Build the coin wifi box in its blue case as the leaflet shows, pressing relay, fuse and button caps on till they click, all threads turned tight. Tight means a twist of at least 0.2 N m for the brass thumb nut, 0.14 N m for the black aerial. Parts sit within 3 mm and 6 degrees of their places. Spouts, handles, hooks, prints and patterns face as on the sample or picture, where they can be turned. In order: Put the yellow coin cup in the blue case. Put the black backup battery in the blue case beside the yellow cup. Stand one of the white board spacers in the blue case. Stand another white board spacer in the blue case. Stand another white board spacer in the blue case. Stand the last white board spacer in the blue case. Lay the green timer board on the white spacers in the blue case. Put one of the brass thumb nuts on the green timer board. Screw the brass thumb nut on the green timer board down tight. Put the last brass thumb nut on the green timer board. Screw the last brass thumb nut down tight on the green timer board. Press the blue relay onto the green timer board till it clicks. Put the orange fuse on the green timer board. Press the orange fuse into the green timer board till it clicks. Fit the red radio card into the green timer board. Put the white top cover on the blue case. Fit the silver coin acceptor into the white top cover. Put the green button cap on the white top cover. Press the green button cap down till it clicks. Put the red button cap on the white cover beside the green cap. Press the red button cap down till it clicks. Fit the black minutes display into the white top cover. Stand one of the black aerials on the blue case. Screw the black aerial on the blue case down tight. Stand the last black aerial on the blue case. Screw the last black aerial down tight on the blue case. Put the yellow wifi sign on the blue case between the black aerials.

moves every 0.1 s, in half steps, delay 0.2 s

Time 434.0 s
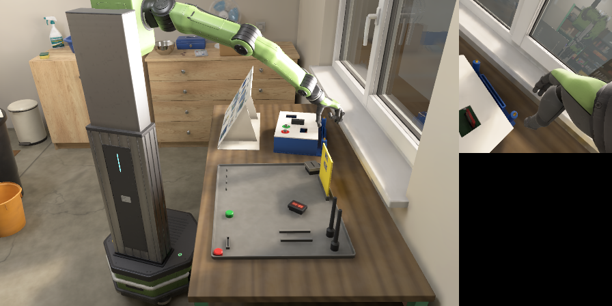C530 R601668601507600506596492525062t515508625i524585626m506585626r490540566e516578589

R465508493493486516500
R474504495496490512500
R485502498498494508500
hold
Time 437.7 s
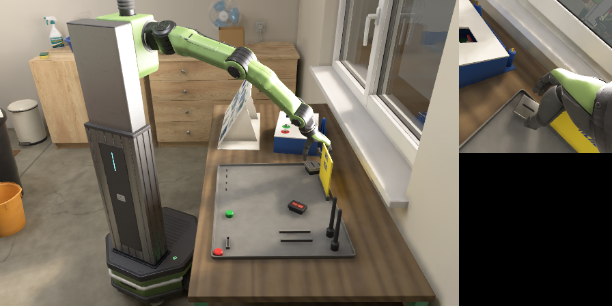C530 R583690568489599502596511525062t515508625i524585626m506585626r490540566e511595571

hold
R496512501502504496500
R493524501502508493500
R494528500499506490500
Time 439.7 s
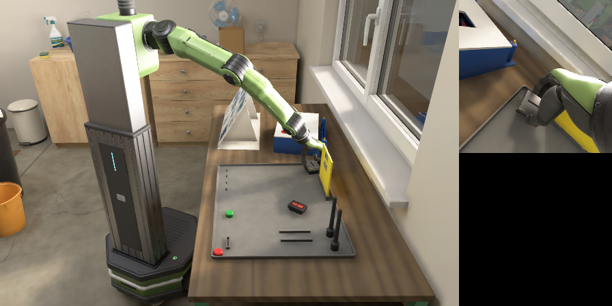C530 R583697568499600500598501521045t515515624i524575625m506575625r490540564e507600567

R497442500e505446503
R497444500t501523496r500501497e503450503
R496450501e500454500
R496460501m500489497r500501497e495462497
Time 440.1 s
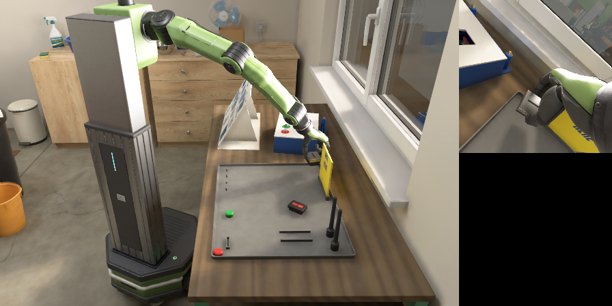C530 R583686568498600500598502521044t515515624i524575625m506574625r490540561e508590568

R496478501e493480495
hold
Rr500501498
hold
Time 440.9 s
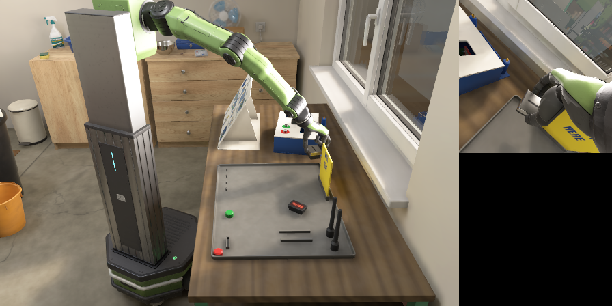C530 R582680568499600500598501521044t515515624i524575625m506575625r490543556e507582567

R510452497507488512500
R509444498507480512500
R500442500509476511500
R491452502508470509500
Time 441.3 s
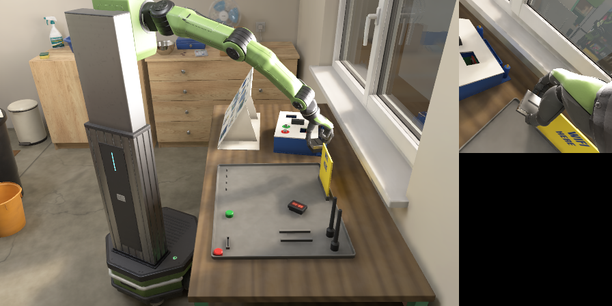C530 R584671568489599504595509528044t515515624i524575625m506575625r490543556e510578570

R484466506508468506500
R482486510504470502500
R482498510502474499500
R484506509500480497500
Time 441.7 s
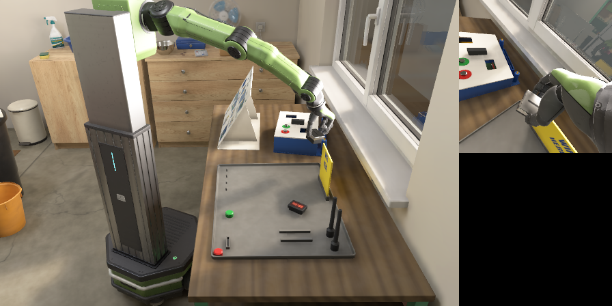C530 R582662569483598506586512549044t515515624i524575625m506575625r490543556e511578571

R488508507502486496500
hold
hold
hold
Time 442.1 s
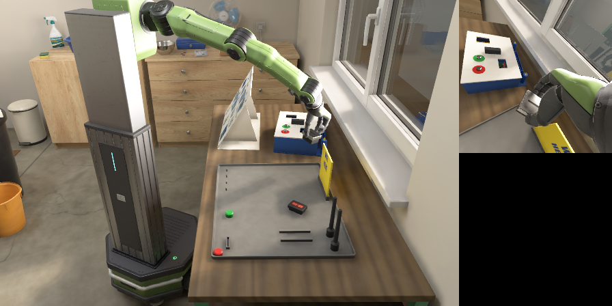C530 R579664570484599505579510560044t515515624i524575625m506575625r490543556e510579571

B500500504
B500500514
B500500530
R498498504 B500500546
R501498507 B500500559
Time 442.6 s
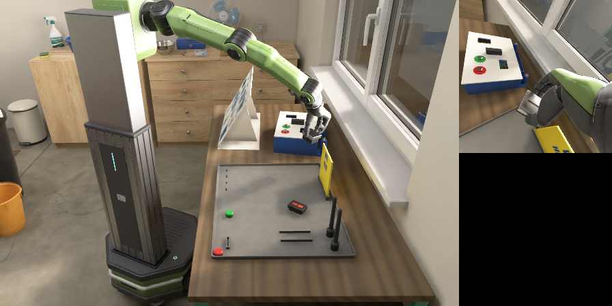C530 R580664573484599505579510561044t515515624i524575625m506575625r490543556e511579572

B500500567
R499498503499498498500 B500500572
R498498501 B500500574
B500500572
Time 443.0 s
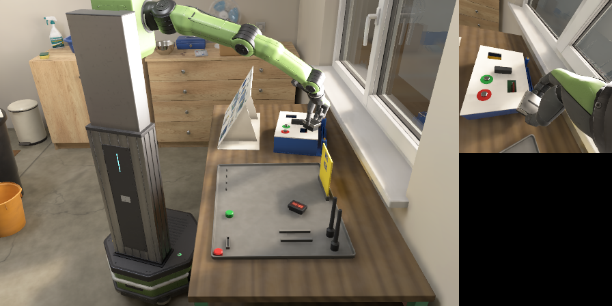C530 R586664603483599502568510573044t515515624i524575625m506575625r490543556e517579591

B500500566
Rt500523496m500488496r500501500 B500500555
B500500544
R499498496 B500500529
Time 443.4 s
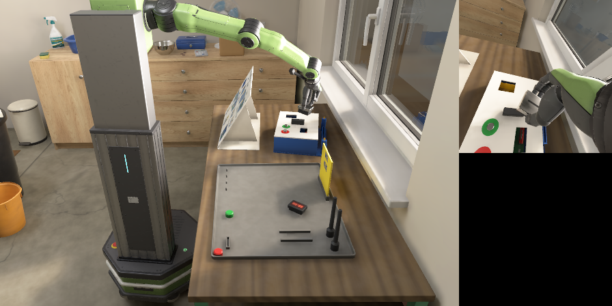C530 R585664643484599498551510586044t515515624i524575625m506575625r490543556e521579617

R499498494 B500500513
R500498492500502500500
hold
R500498498
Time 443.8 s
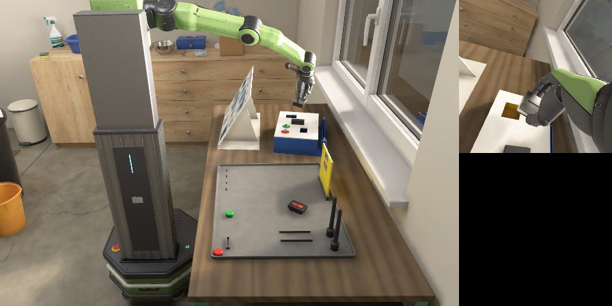C530 R582664661484599497542510590044t514515624i524575625m506575625r490543556e521579629

hold
hold
R492506502501494498500t502523496
R486514503503486495500
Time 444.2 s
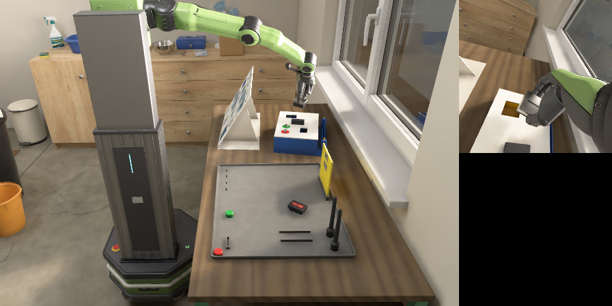C530 R583664659484599497543510590044t514515624i524575625m506574625r490543556e521579628

R479524505503482493500
R475530508504480491500
R473534508504480489500
R474532510504480489500
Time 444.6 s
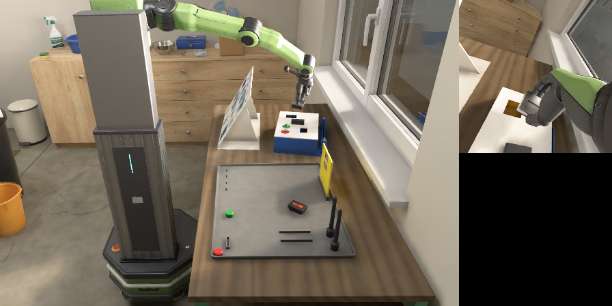C530 R580667660487599497536508593044t514515624i524575625m506574625r490543556e520580627

R478528509502484491500
R481522508503490493500
R489512505501494496500
hold
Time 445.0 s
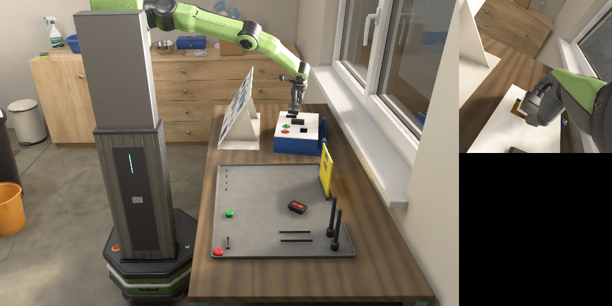C530 R575674662494600498523503597044t514515624i524575625m506574625r490543556e520583625

R500498500t503523496i499490499
hold
hold
hold
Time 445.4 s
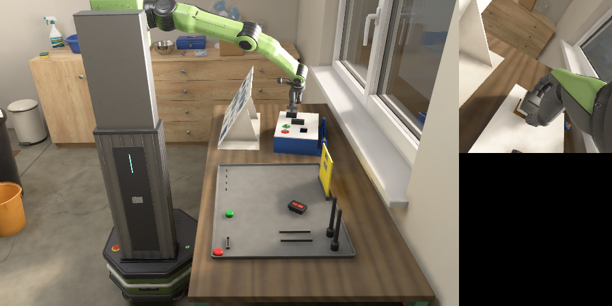C530 R574676663496600498520503598044t515515624i524575625m506574625r490543556e519583625

hold
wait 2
R498500499507502503500
R497500497515502503500
R495502495517502504500
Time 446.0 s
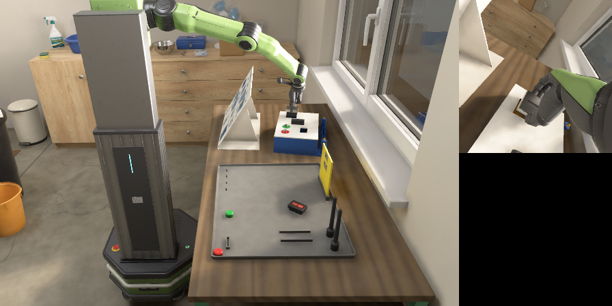C530 R574676663496600498520503598044t516515624i524575626m506574625r490543556e519583625

R493504496517500504500
R491506498511500502500
R496508499504500499500
R500506500
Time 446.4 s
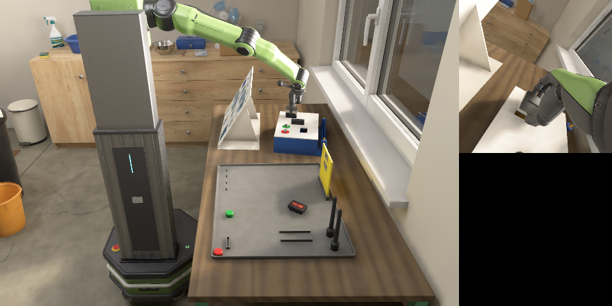C530 R573676662493599509522492597044t516515624i524575626m506574625r490543556e517589622

R500502500500500498500
R502500500
R502498500501500498500
R500500498
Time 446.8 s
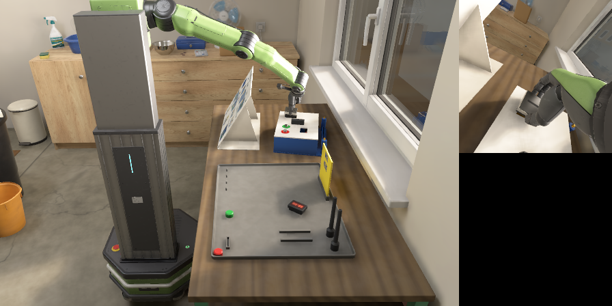C530 R573678662494599511522490597044t516515624i524575626m506574625r490543556e517591622

R499498496500500500500t500523496
hold
R499500496
R500502500493500497500
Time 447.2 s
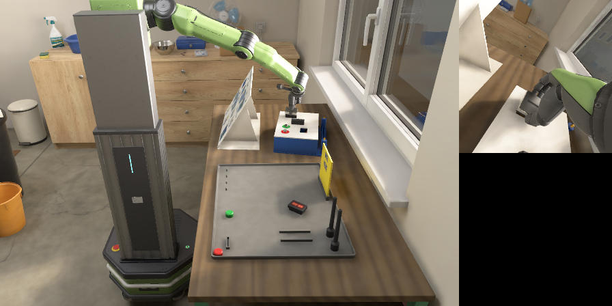C530 R573678662495599512521490597044t515515624i524575626m506574625r490543556e516591622

R499502504487500497500
R497502507485500495500
R497504507486500495500
R497504505491500496500
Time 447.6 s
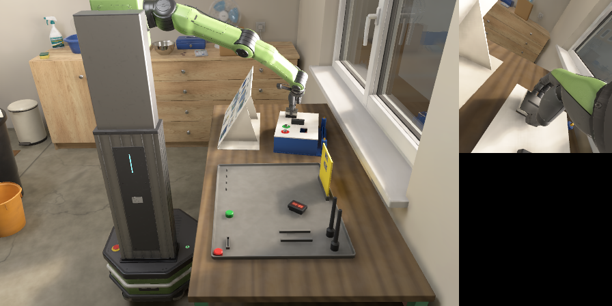C530 R573678662496600507521494598044t514515624i524575626m506575625r490543556e517589622

R497504503t503523496m499487496
R497506503
R496506501
hold
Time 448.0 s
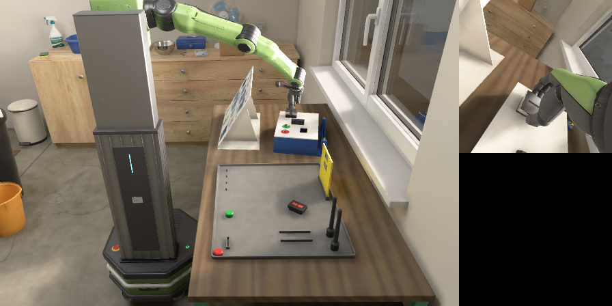C530 R573679662498600500521501598044t513515624i524574626m506575625r490543556e518585623

R498504500
R498504500
hold
hold
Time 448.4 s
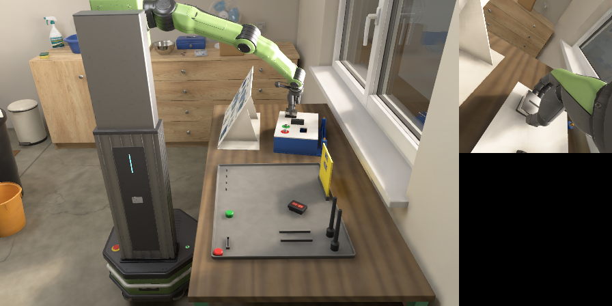C530 R573679662498600500521500598044t514515624i524574626m506575625r490543556e518585623

hold
hold
Rt505523496
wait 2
R498508500
R498518500e500518498
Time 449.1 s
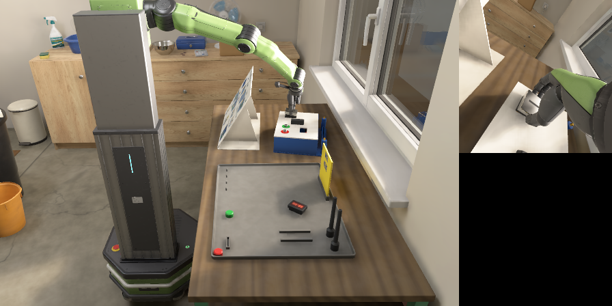C530 R573679662499600500521500598044t514515624i524574626m506574625r490543556e518585623

R498528500e500526498
R496526501e497524497
R496516501
hold
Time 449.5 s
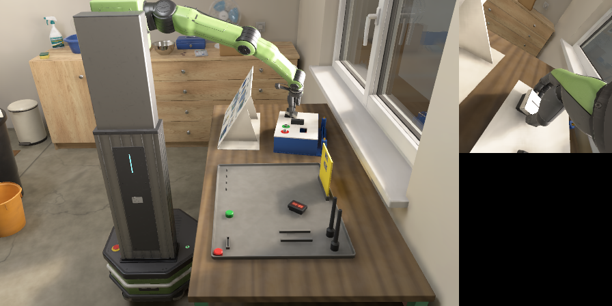C530 R573682663499600500521501598044t514515624i524574626m505574625r490543556e518588623

hold
hold
hold
hold
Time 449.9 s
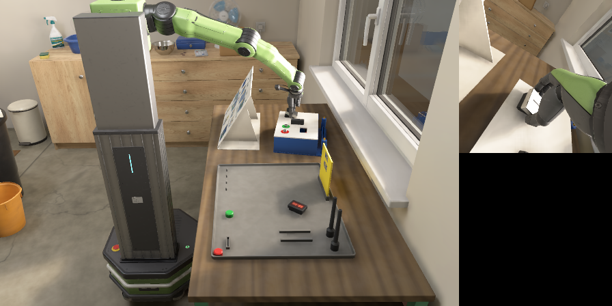C530 R573683663499600500521501598044t515515624i524573626m505574624r490543556e519589623

hold
R500502500500498500500t502519497i499494499m500490498
R503496503500496498500t502515498i500496499m501492498
R505496503500496498500t501513498i500497499m501493498
R502498501501498498500t499511499m500494499
R500500500t499510499i499497500m500495499
R498502500t498509499
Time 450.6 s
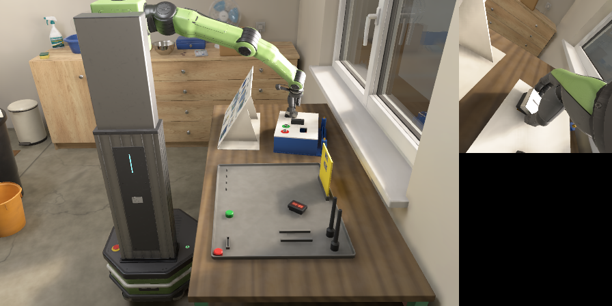C530 R574682663500600499519501598045t517514625i524574626m506574624r490543556e519589624

R496504501
R496504499t499508499i500497499m500495499r500499501
R498506499500500498500i500498499m500496499
R499506496r500499502
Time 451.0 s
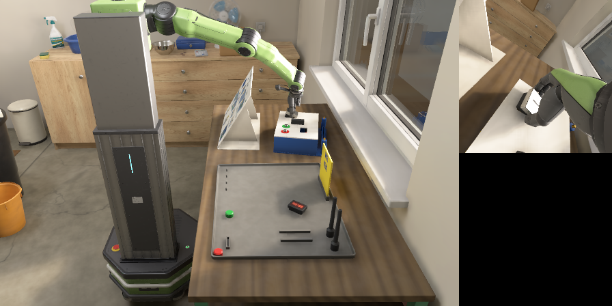C530 R574683663501600500519500598045t516514624i524574626m506574625r490543556e519589623

R498506499t499507500
R498506499
hold
Ri500499500r500500501
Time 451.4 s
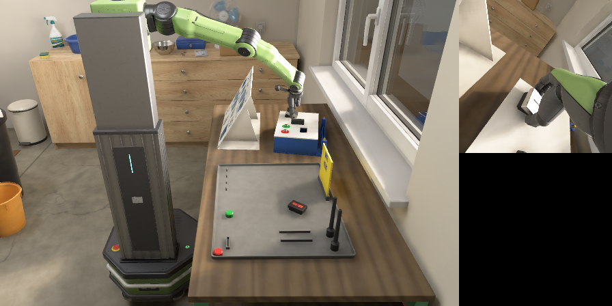C530 R574683663502600499518500598045t515514624i524574625m506575624r490542557e519589623

Rt500507499
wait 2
R500504500t500503500m500498500
Rt500500501i500499500m500499500
Rt500498500i500502500m500501500
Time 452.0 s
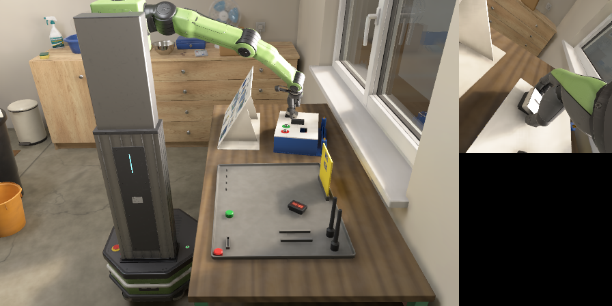C530 R574684663502600499518500598045t515514624i524574625m506575624r490542559e518590623

Rt500497500i500504500m500503500
Rt500496500i500505500m500504500
Rt500493500i500512500m500508500r500499502
Ri500513500r500499504
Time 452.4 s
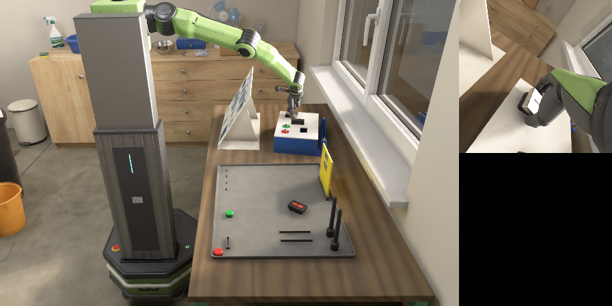C530 R574684663502600499518500598048t515512625i524574625m506576625r490542559e519590623

Rt500494499i500512500m500505500r500499505
Ri500509500r500499505
Rt501499500m500501501
Rt501503500
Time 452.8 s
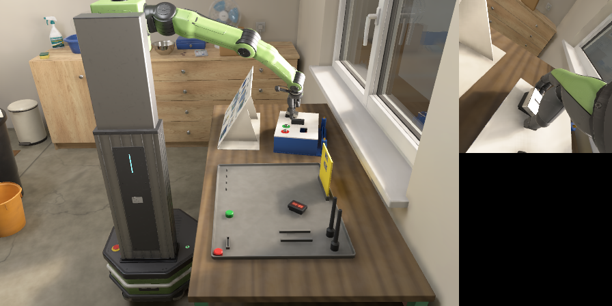C530 R574684663501600500518500598063t515506624i524586625m506584625r490541562e518590623

R498502500500500498500i500501501m500501501r500500501
Ri500499500
Rt500506500i500495500m500499500r500500499
Rt500506500i500494500r500500497
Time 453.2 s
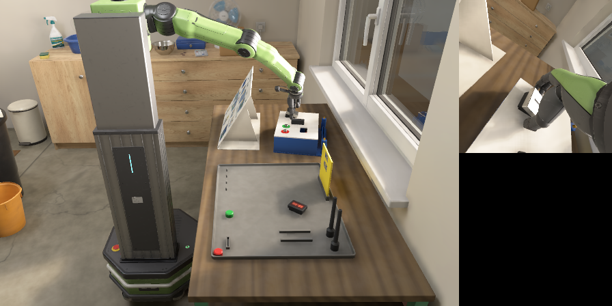C530 R574684663502600500518500598066t515507624i524591625m506584625r490540565e518590623

R500500498t500508500i500494500m500498500
R501496498501500504500t500505500m500499500r500500497
R503488497501500504500t500501500r500500497
R503484497501498506500t499495500i500501500m500503500r500500503
